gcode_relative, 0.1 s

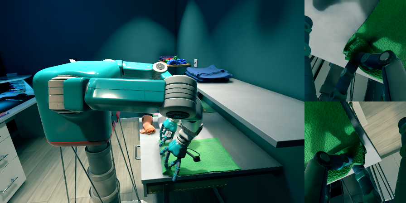R 350 -154 792, -48 -1 -88, -84 -28 46, 1, tips 0 -13 122, 76 0 122, 0 2 124, -76 0 122. L 351 62 791, -48 0 -88, 85 -26 -46, 0, tips 0 11 121, 75 0 122, 0 -2 124, -75 0 122. Base. Camera 273 -728 1298, 3 94 -33, 100 -5 -3

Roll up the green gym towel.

T1 G91 G1 X4.9 Y-0.1 Z-2.0 A-0.2 B2.7 C0.0 S0.0
T2 G91 G1 X5.4 Y0.0 Z-2.6 A0.1 B2.7 C0.0 S0.3
